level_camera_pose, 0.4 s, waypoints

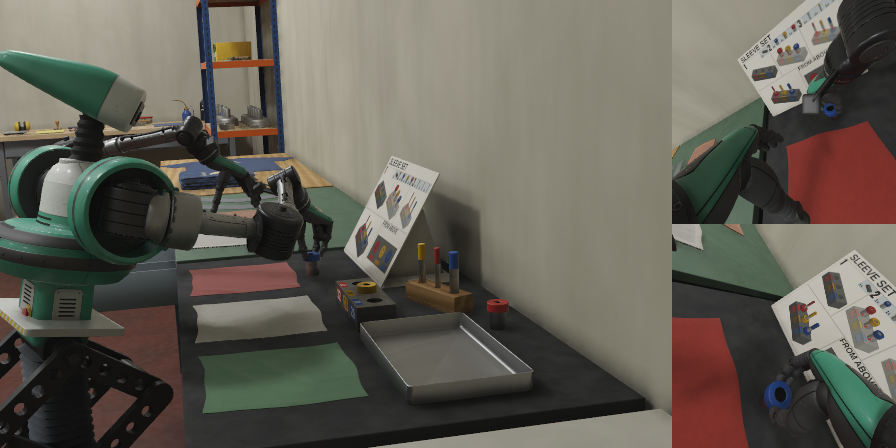R -81 459 2024, 0 100 -1, 62 1 78, 33, tips 15 22 124, 25 70 126, 7 70 125, -10 40 60, -21 40 54. L -268 341 2075, -1 100 0, -87 -1 -50, 96, tips 15 12 123, 21 -106 124, 4 -106 125, -13 -107 122, -28 -104 102. Base. Camera 526, -1 19 98, 100 5 0
R480615756500600499562501578033t500500500i500500500m500500500r500500500l500500500 L433585769499600500413499450096t500500500i500500500m500500500r500500500l500500500 B500500500

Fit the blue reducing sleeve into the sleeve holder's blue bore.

R483600747500600499570501571018t504531490i497483495m499484494r499502496l500501498
